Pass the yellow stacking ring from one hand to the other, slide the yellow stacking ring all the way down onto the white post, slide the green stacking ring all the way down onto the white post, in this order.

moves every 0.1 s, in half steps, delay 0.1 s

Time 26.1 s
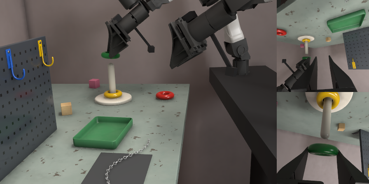C516 R471551544423563487518502402069 L522547465432557546445500417029

R499548496
R502548496
R502544496
R500546497
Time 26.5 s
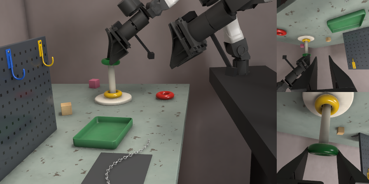C516 R471559544423563486519502402069 L522547465432557546445500417029

R499558498
R499570496
R502578499
R503572498
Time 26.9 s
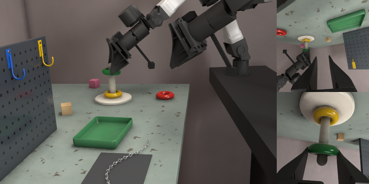C516 R471570544423563486519502402069 L522547465432557546445500417029

R503560498
R502544499
R500532500
R499524498
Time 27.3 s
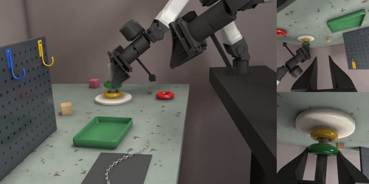C516 R471581544423563486519502402069 L522547465432557546445500417029

hold
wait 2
R502506499500498500510
hold
hold
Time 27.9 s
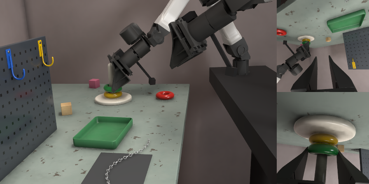C516 R471582544423562486519502402069 L522547465432557546445500417029

hold
hold
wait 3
R502502499
R513494501
